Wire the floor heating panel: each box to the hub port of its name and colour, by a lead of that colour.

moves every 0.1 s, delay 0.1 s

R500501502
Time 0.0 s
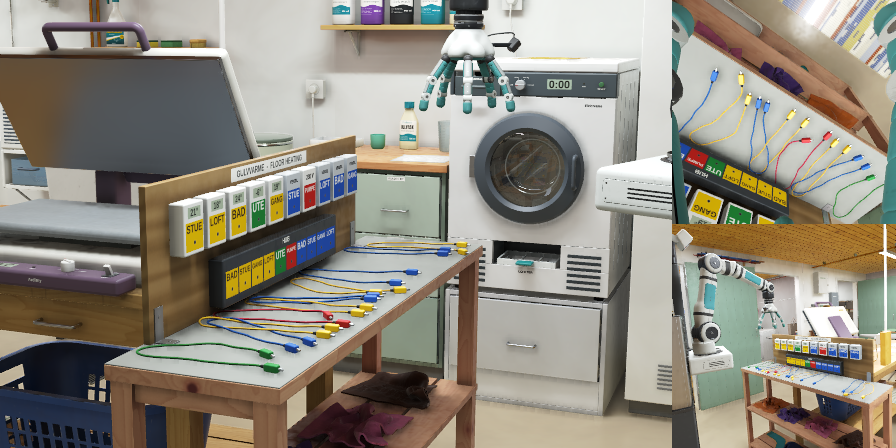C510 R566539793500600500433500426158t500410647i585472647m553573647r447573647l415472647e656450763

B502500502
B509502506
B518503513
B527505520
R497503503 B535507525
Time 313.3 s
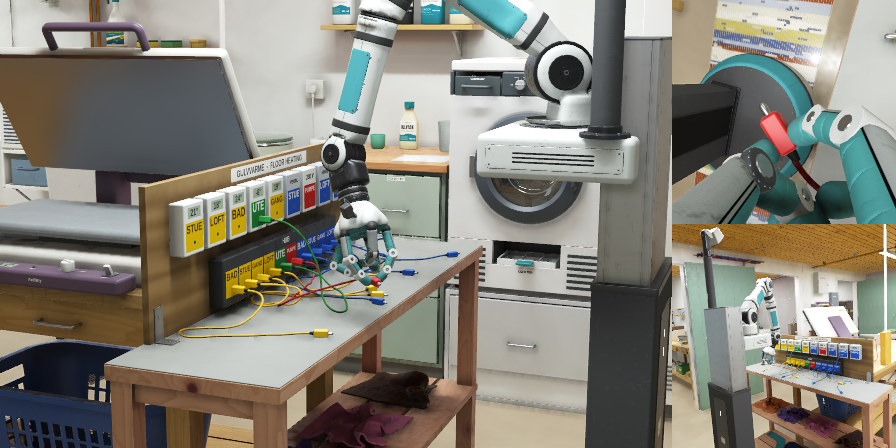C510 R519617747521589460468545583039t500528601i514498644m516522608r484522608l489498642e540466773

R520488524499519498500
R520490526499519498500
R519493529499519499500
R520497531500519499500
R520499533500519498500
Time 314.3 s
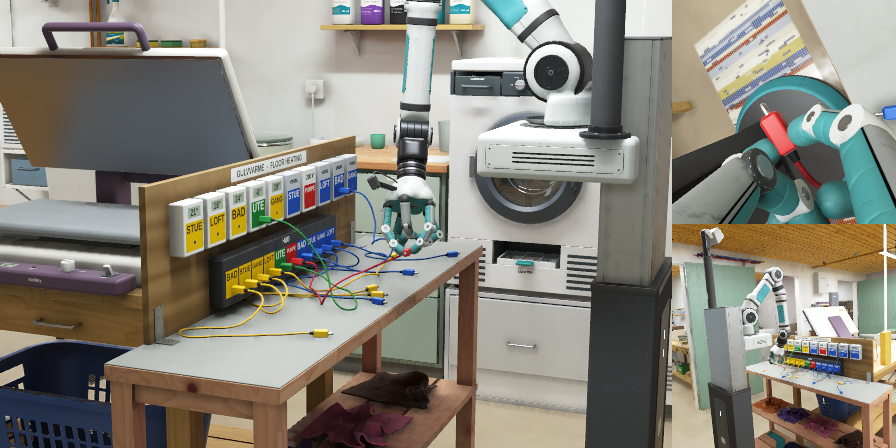C510 R538610778493587452532548582039t500528601i514498644m516522608r484522608l489498642e557456801

R518500538500519499500
R518499536499519499500
R518497535499519499500
R517496535499520499500
R513495536499520499500
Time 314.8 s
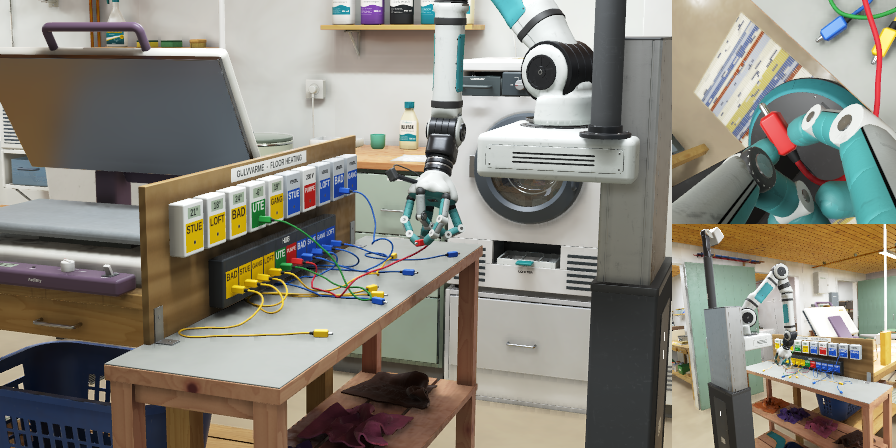C510 R547609798477586455560549564039t500528600i514498644m516522608r484522608l489498642e570455817

R507495536499519499500
R501494536499519500500
R496493536499519500500
R491493535499519500500
R485492534499519500500
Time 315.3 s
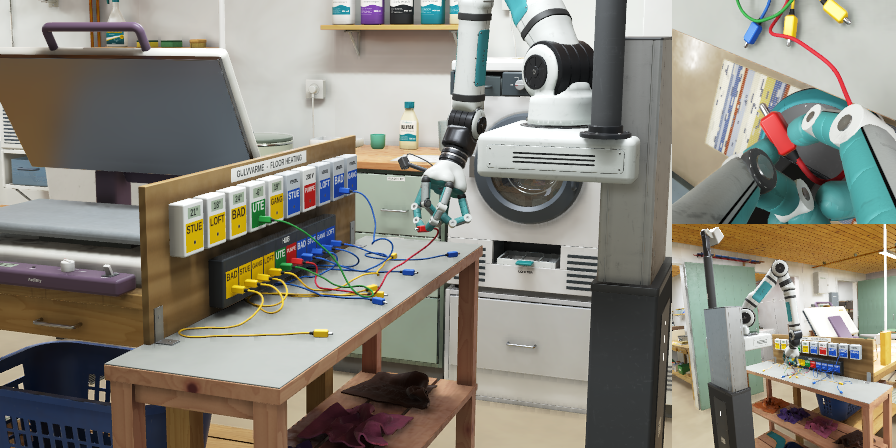C510 R549606818463585463579550537039t500528600i514498644m516522608r484522608l489498642e582453823

R480492533499519500500
R476492532499520500500
R472493529499520500500
R468493527499519501500
R462493525499519501500
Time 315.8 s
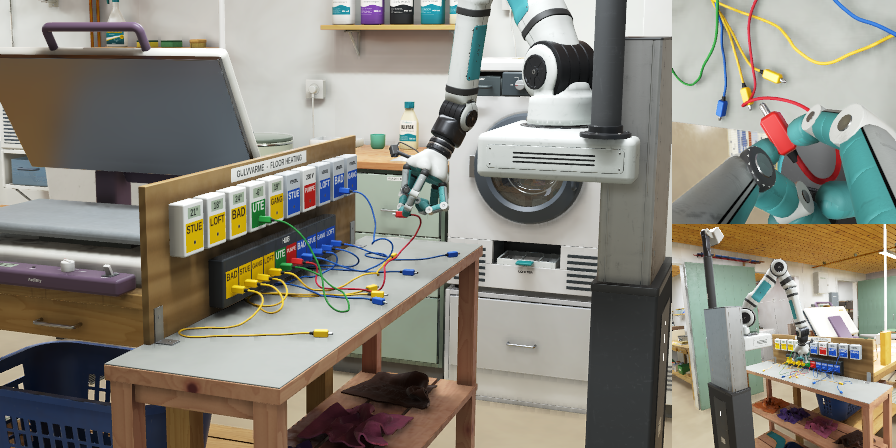C510 R537601836452585477586550505039t500528600i514498644m516522608r484522608l489498642e583452822

R458493522499519501500
R455494519499519501500
R455496517500518501500
R458497515500516502500
R462498514500514502500
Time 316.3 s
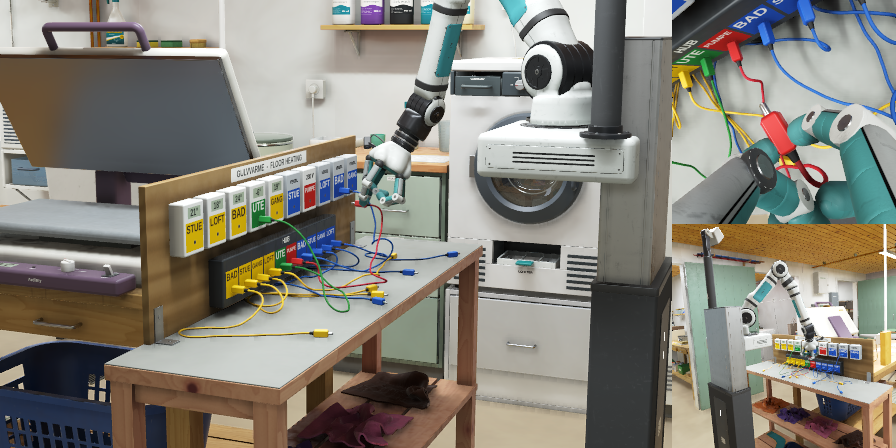C510 R514598848446584493582551475039t500528600i514498644m516522608r484522608l489497642e575454819

R469499512500512501500
R474499510500509501500
R480499507500507501500
R485500506500506501500
R492500503
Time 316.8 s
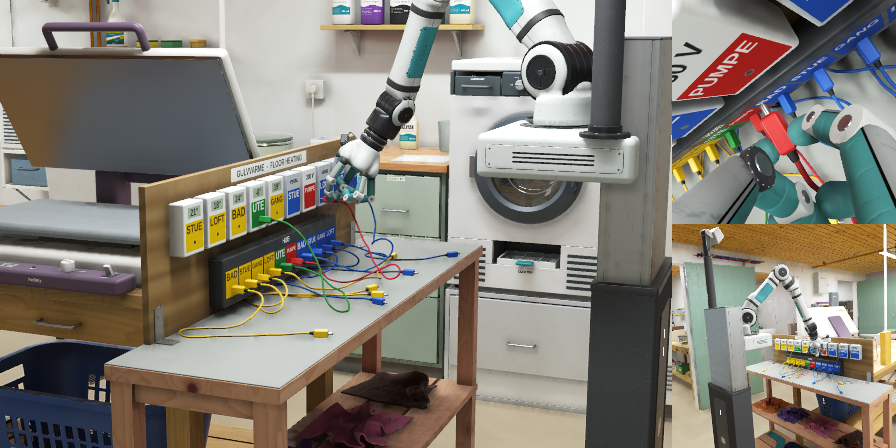C510 R498597855444583503575552458039t500528600i514498644m516522608r484522608l489497642e568457817

hold
hold
hold
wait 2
R501502499
hold
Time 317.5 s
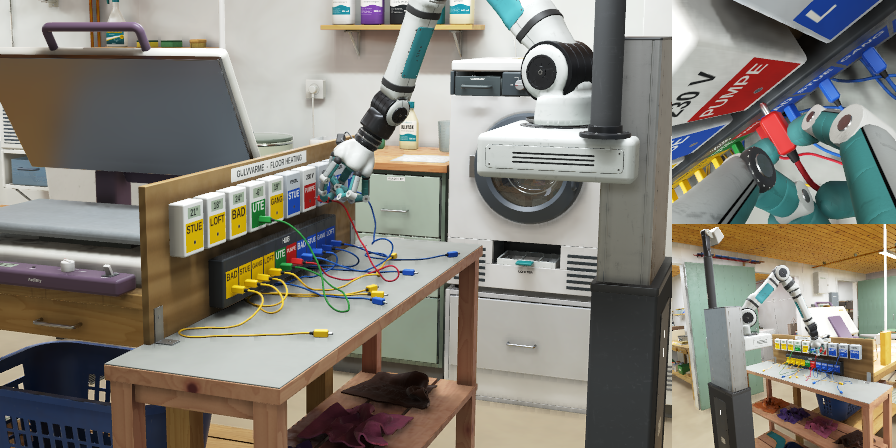C510 R495597856444583505573552457039t500528600i514498644m516522608r484522608l489497642e566457817

hold
hold
R500502501500499501500
R497504502501498502500
R496504502
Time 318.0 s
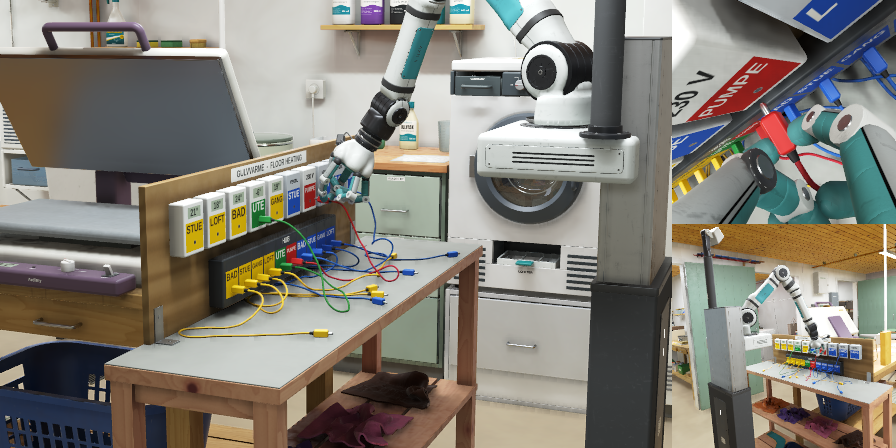C510 R495597856444582504573553457039t500528600i514498644m516522608r484522608l489497642e566458817

R495502502
R495500502
R496499502
R496499502
R495499503
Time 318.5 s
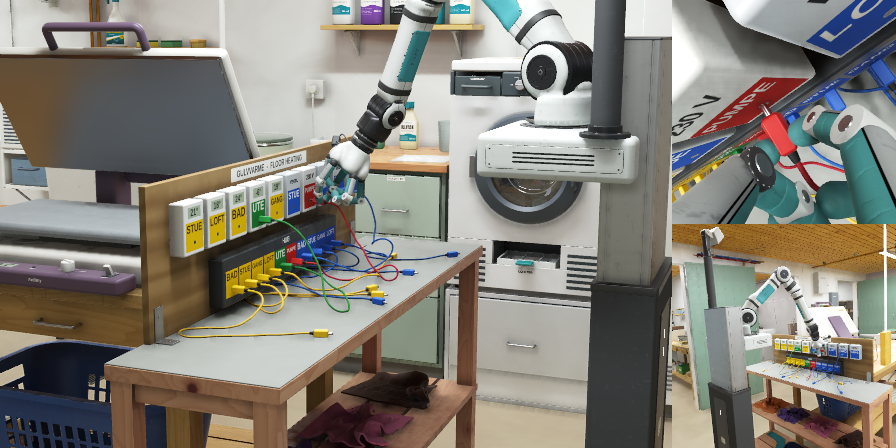C510 R492598857443582504573554458039t500528600i514499644m516522608r484522608l490498642e565459818

R495499503
R495499503
R496500502
hold
hold
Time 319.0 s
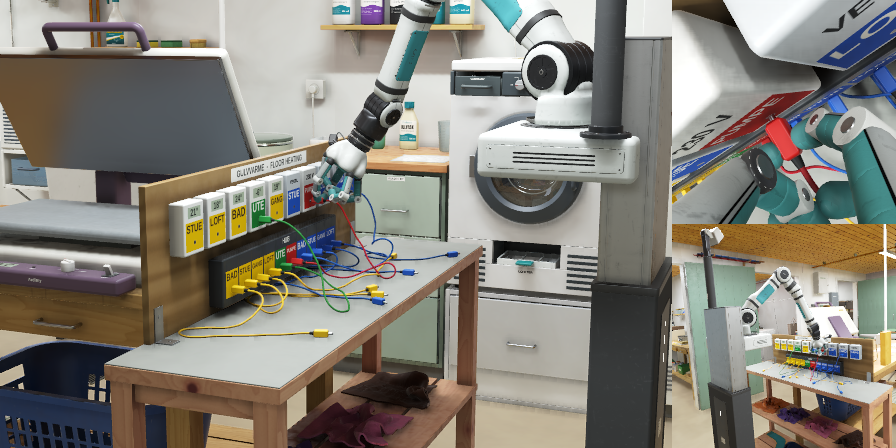C510 R491597858443582504573553458039t500528600i514502643m516522608r484522608l490501641e564460818

R496501501
R495501502
R494500502
R494500503
hold
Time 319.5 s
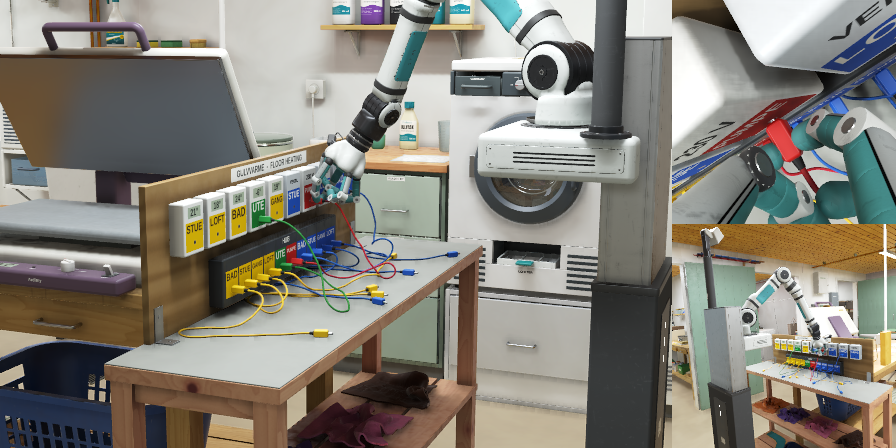C510 R490597858443582504574553458039t500528600i514503643m516522608r484522608l490502641e564460818

R496500502
hold
hold
R500501500
R503502499
R503502499
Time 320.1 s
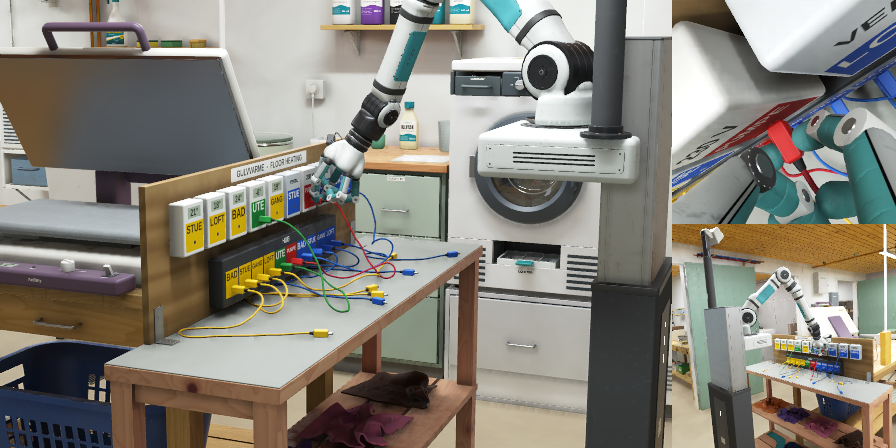C510 R490597858443582504573553458039t500528600i514502643m516522608r484522608l490501641e564460818

hold
hold
Ri504498499l496498499
Ri508498500l492498500
Ri508498500l492497500
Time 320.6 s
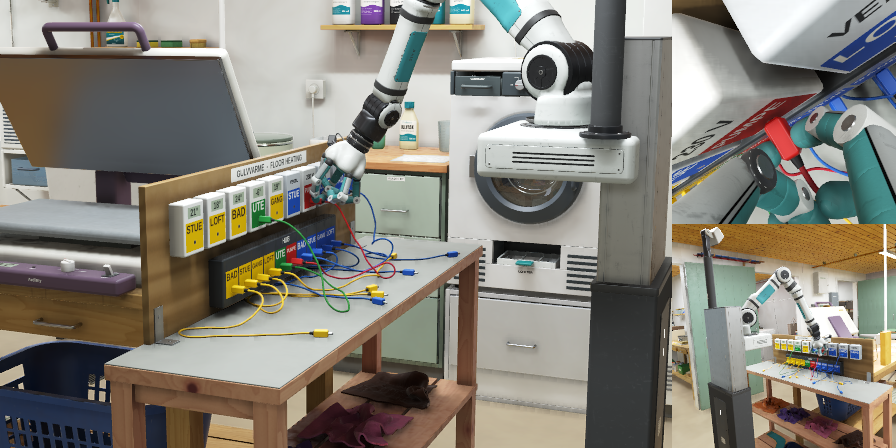C510 R490598858443582504573554458039t500528601i516500643m516522608r484522608l488499641e564460818

R501501499i508497500l492497500
Ri502496502l493496503
Ri498496503l497497504
Ri496498502l502498503
Ri497499501l502499502
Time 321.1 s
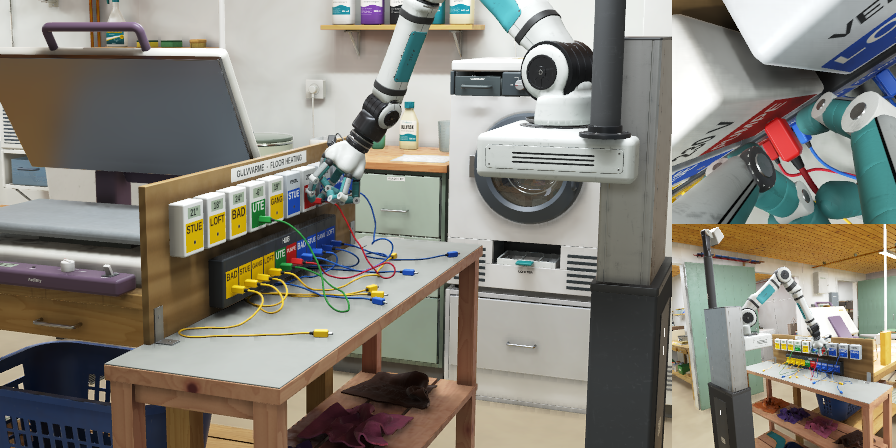C510 R490598858443582504573554458039t500528600i522495646m516522608r484522608l478494645e564460818

hold
Ri499499501l501500501
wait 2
R508496497500498500500
R513491495500496500500
R515489495501491500500
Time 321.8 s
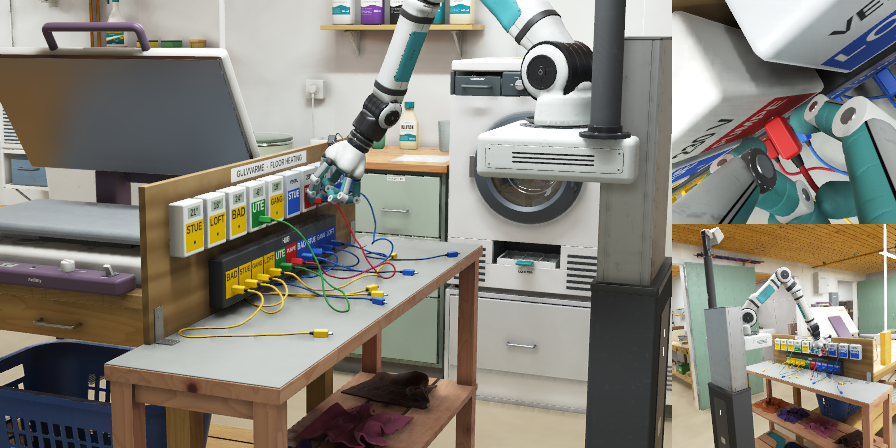C510 R491597857443582504574554459039t500528600i520494647m516522608r484522608l481494646e565459818

R514491495501485500500
R515494494500482499500
R514494494501481499500
R514494493501481499500
R513494492501481499500
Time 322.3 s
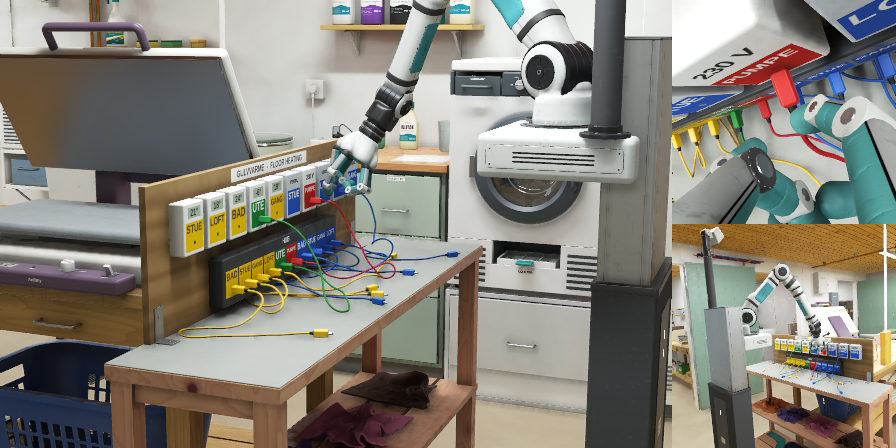C510 R498592854444582490582554480039t500528601i519494647m516522608r484522608l481494646e570456818

R513495491501480499500
R512496489501480499500
R511497488501481499500
R510497486501481500500
R509498484501481500500
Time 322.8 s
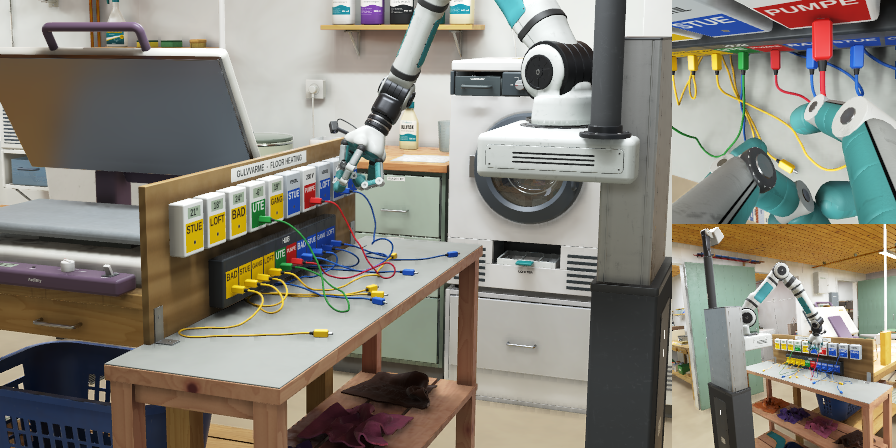C510 R505589849452584473585552512039t500528600i519494647m516522608r484522608l481494646e572455819

R509499483501481500500
R508499481501481500500
R507500479502481500500
R506501477502481500500
R505501476501481500500
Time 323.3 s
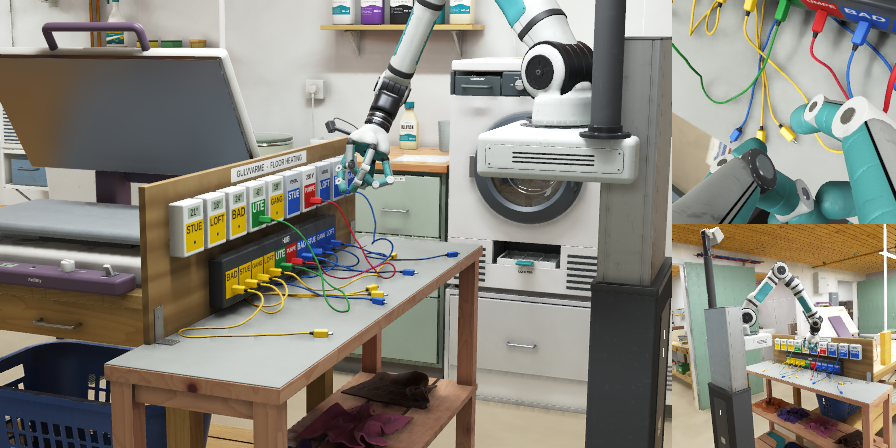C510 R509588839464585461575551542039t500528601i519494647m516522608r484522608l481494646e572454817

R504502474501481500500
R503503473501481500500
R502503471501481500500
R500504470501481500500
R499504468501481501500
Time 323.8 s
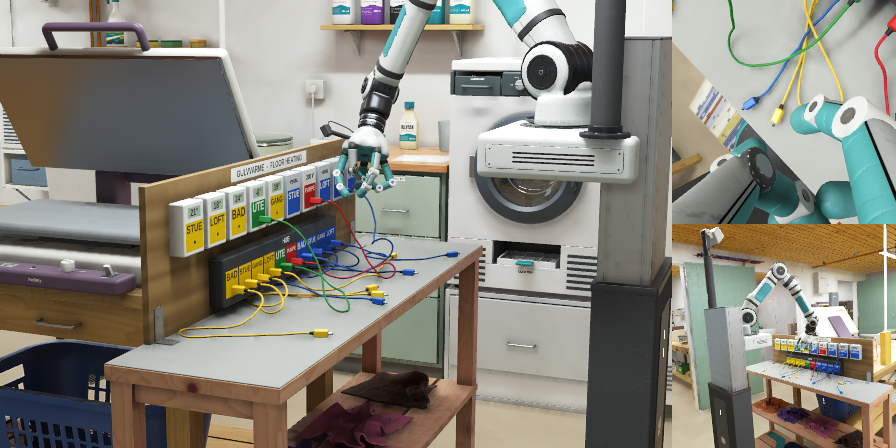C510 R511589825479586453555550567039t500528600i519494647m516522608r484522608l481494646e568454813

R499505467501481501500
R498506465501481501500
R497507464501481501500
R496507463501481501500
R495507462501481501500
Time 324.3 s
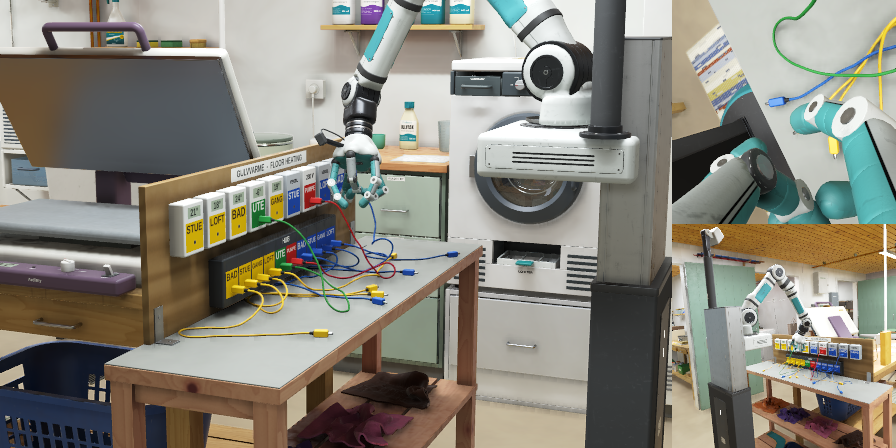C510 R510592806495587451528549583039t500528600i519494647m516522608r484522608l481494646e561455806

R494508461501481501500
R494509461501481501500
R493510460500482502500
R492510460500481502500
R491510460500481502500
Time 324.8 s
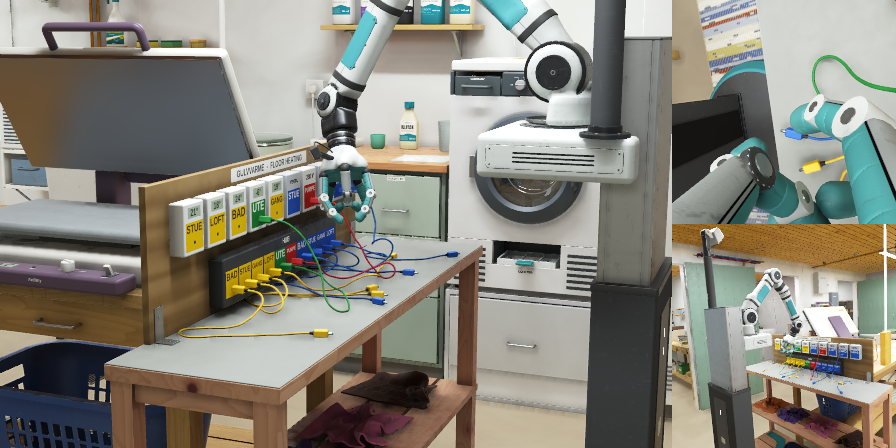C510 R507596785511588454496547588039t500528600i519494647m516522608r484522608l481494646e553457795

R491511460500481501500
R491512460500482501500
R491513460500481502500
R490514461500481502500
R490514462500481502500
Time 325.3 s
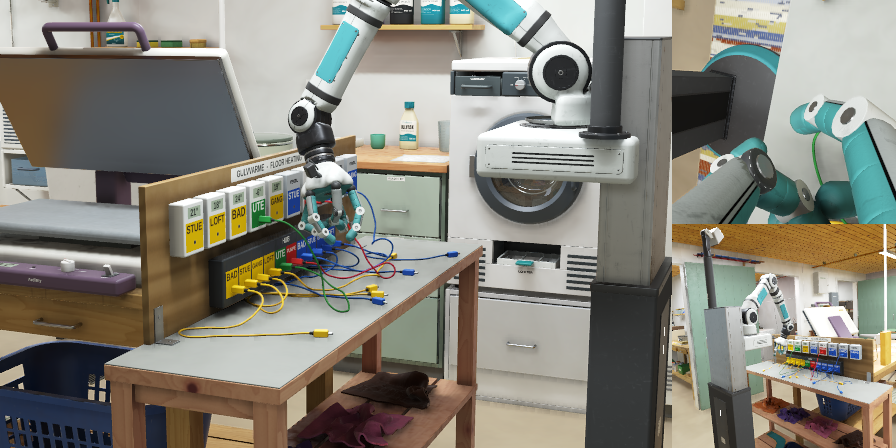C510 R501602764525589461465546581039t500528600i519494647m516522608r484522608l481494646e543463782

R490515463500482502500
R490516464499482502500
R491516466499481502500
R491517468500481502500
R491518470500482502500
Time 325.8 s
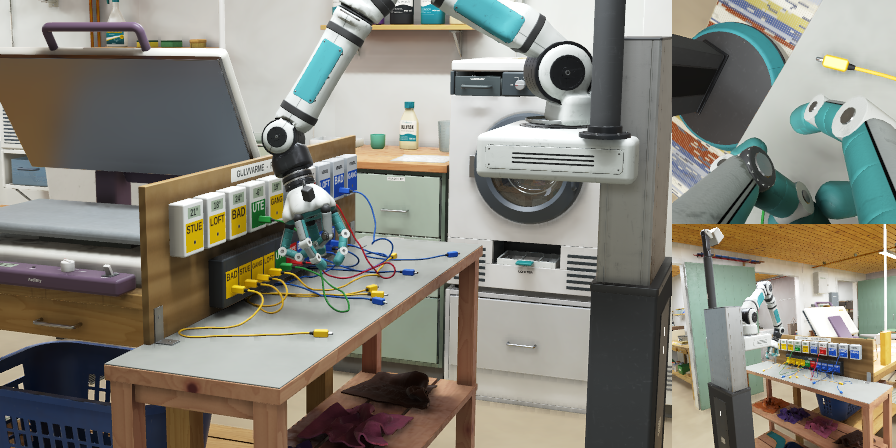C510 R496610744534589471437545564039t500528600i519494647m516522608r484522608l481494646e535473768

R492519473499481501500
R493520476499481501500
R495521479499481502500
R496521483499482502500
R497521487499482502500
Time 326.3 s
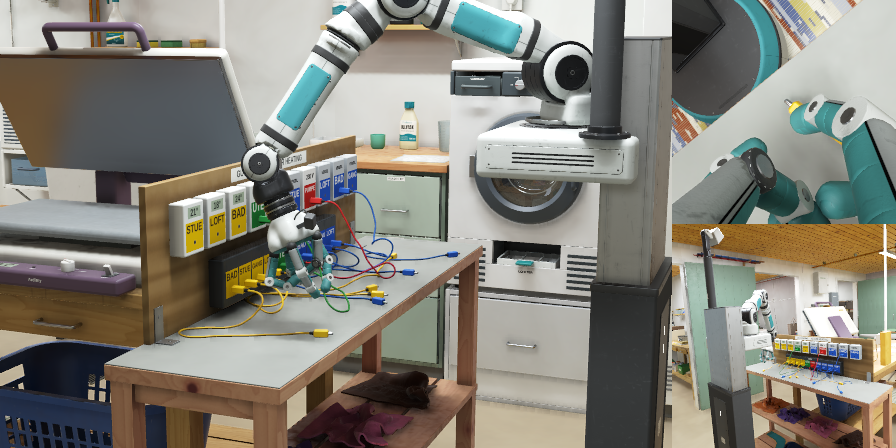C510 R491621730540590484418543538039t500528600i519494647m516522608r484522608l481494646e530487755

R498520491499483502500
R499517495499486501500
R500510498499492501500
hold
hold
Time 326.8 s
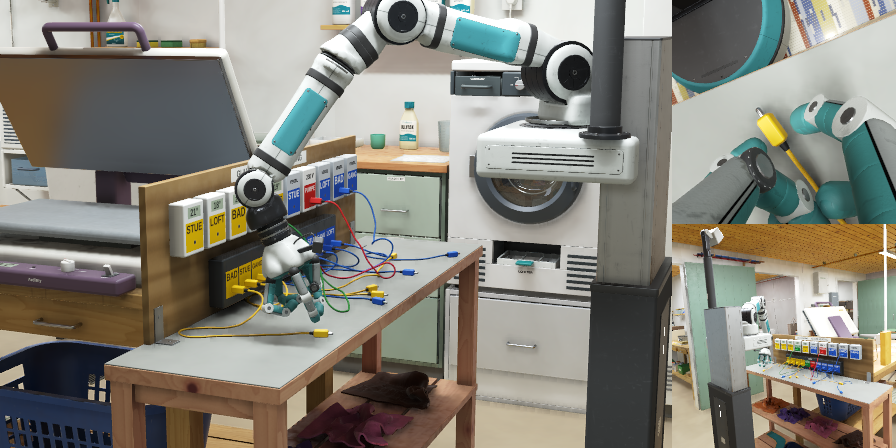C510 R490630726542591494410542514039t500528601i519494647m516522608r484522608l481494646e528497749

hold
hold
R501500501
hold
hold
R501500501
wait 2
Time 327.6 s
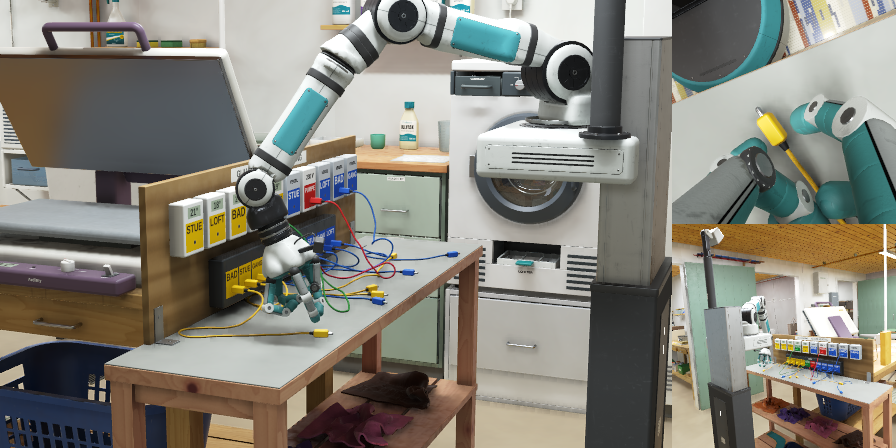C510 R490630726541591493410542514039t500528601i519494647m516522608r484522608l481494646e528496750

R501505506500498500500
R502510511500496499500
R502515511500496499500
R502518507500496500500
R501517503
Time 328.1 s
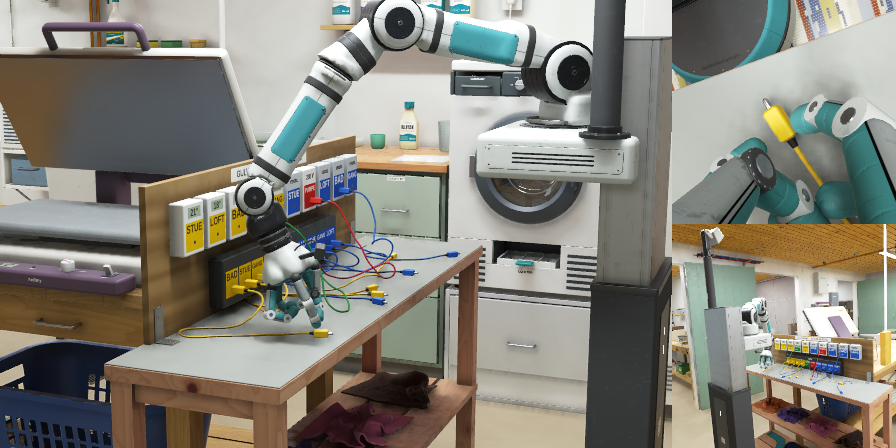C510 R490634730543590495410543509039t500528600i519494647m516522608r484522608l481494646e527499750

R502513501
R501507501
hold
hold
hold
Ri490503498l511503497
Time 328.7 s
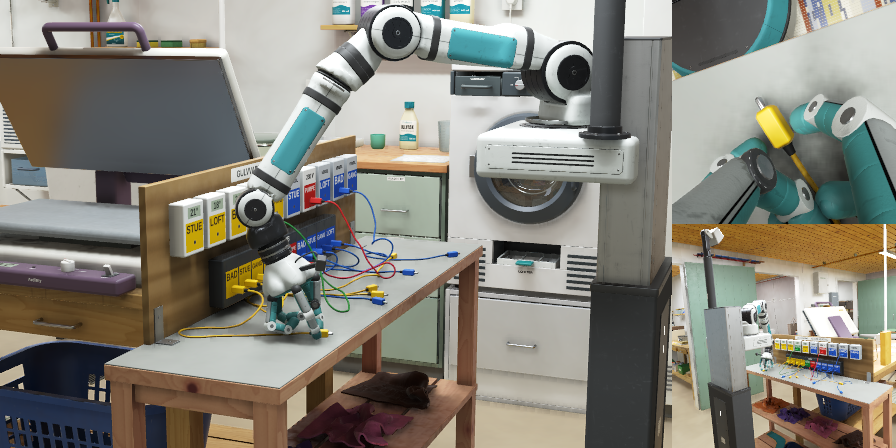C510 R490639730542590496410543508039t500528601i519494647m516522608r484522608l481494646e526504750

Ri484505491l516505491
Ri484505490l516505491
Ri484505490l516505489
Ri484503489l516502489
Ri483501489
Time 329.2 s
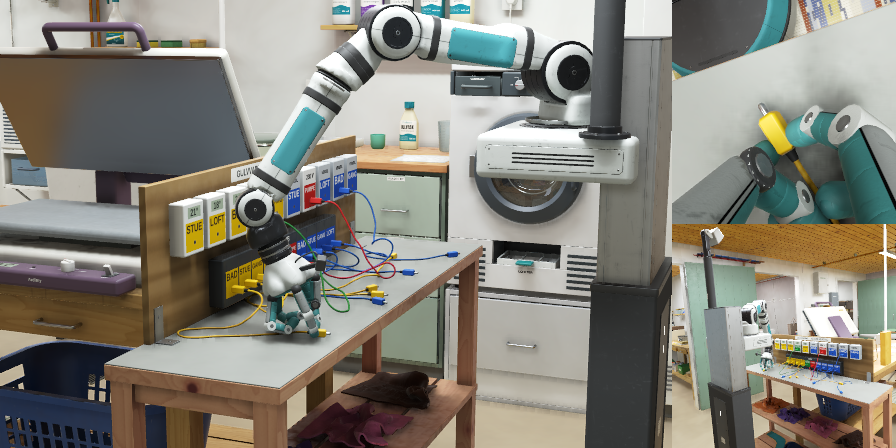C510 R490639730542591496410543508039t500528600i513499644m516522608r484522608l488499643e526504750

Rl516500490
hold
hold
R498493502500496500500
R494485503500492500500
R492478503500487500500
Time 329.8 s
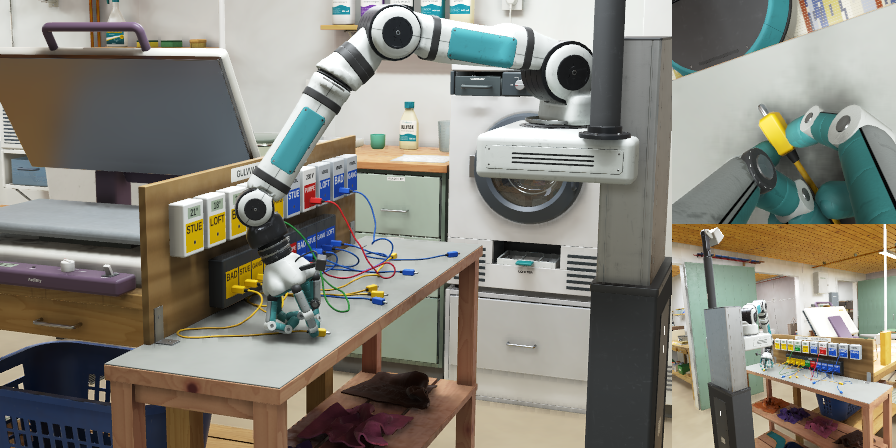C510 R490638730543590497410543506039t500528600i513498644m516522608r484522608l488499642e526503750

R493473504501483499500
R493467505501481499500
R494464506500481499500
R494462507500481499500
R495461508501481499500
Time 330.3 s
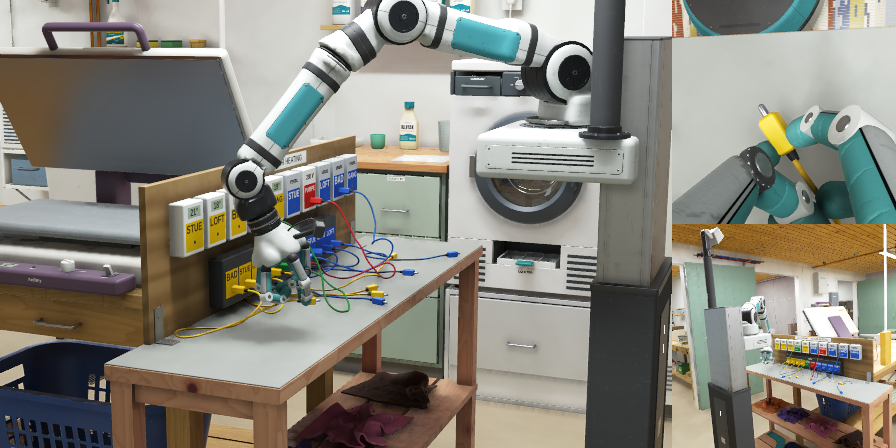C510 R485622733542590510412544479039t500528600i513498644m516522608r484522608l488499642e529495749

R497461509501481499500
R498461509500481499500
R499463509500481499500
R499466509501481499500
R501471510501481499500
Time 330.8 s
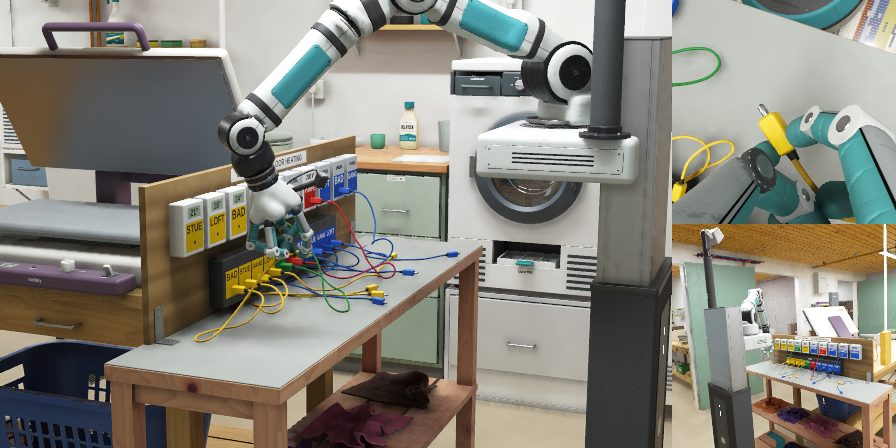C510 R482602738537589524426545450039t500528600i513498644m516522608r484522608l488499642e534482748

R502475510501481499500
R503482511501481499500
R504488511501481499500
R505494511501481500500
R506498510501481500500
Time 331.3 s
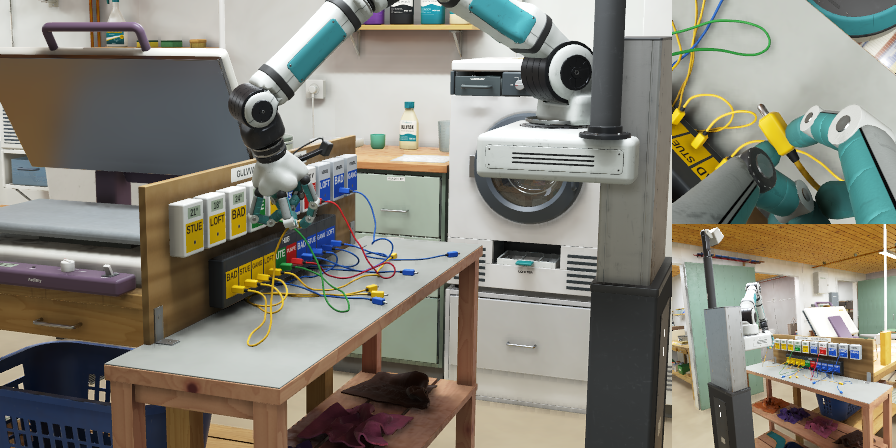C510 R483590743528588537448547428039t500528601i513498644m516522608r484522608l488499642e541472748

R507499510501481500500
R507500510501481500500
R508500511501481500500
R508501511501481500500
R508501510501481500500
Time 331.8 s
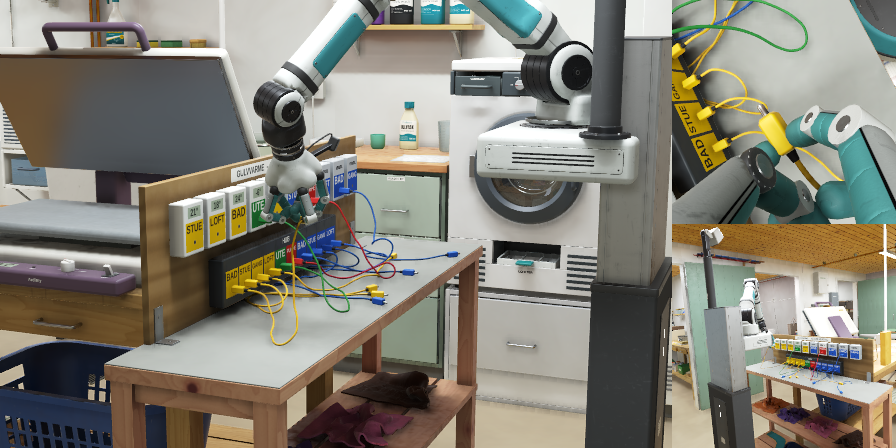C510 R485589749513588546476548415039t500528600i513498644m516522608r484522608l488499642e546465749

R508502510501481500500
R507502510501481500500
R506503511501481500500
R504504511501481500500
R502505512501481500500
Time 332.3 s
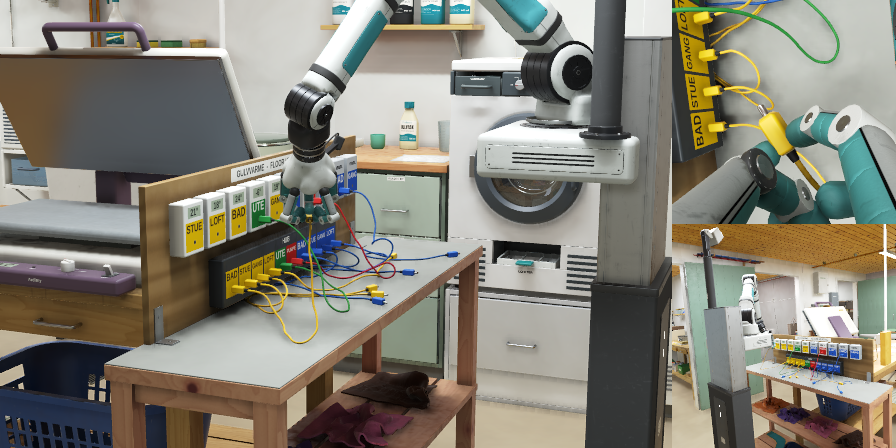C510 R488590754496587549507549413039t500528601i513498644m516522608r484522608l488499642e552459750

R498505513501481501500
R495505513501482501500
R493505513501481501500
R490505514500481501500
R488506514500481500500
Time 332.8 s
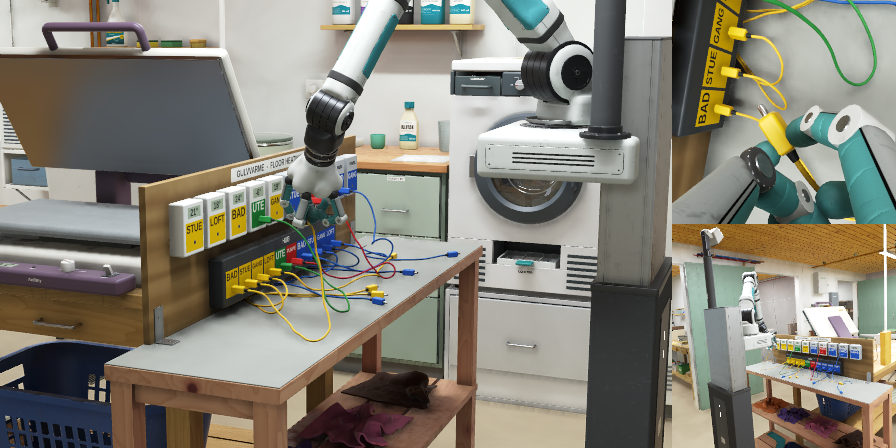C510 R485592761479586546536551422039t500528600i513498644m516522608r484522608l488499642e554456753

R486506514501481500500
R484505513501481501500
R482504513501481501500
R479504513500481501500
R477504513500481501500
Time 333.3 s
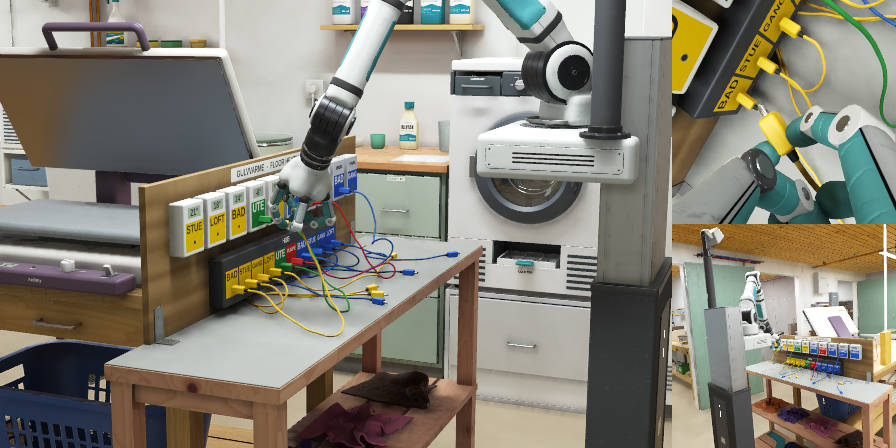C510 R476595767464585537561552440039t500528600i513498644m516522608r484522608l488499642e552456759

R477503513500482501500
R479502512500484502500
R483501510500488502500
R488500508500491501500
R494500504
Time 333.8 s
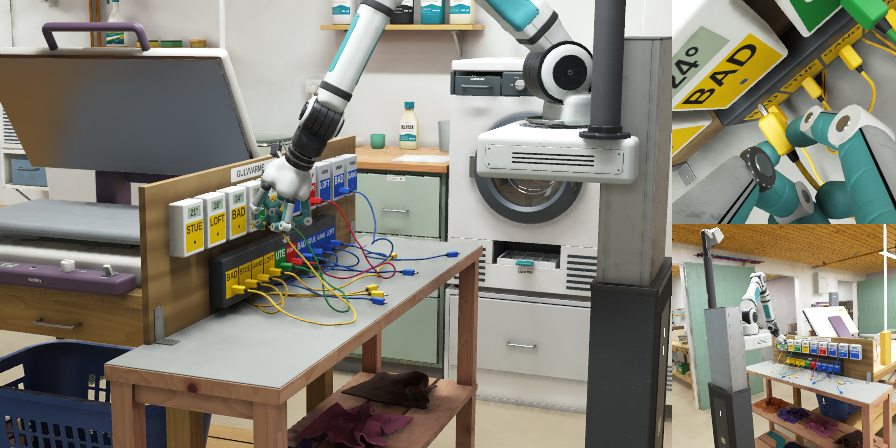C510 R464597773453585525575553461039t500528600i513498644m516522608r484522608l488499642e548458766

hold
R501500500
hold
hold
R499503502500499500500
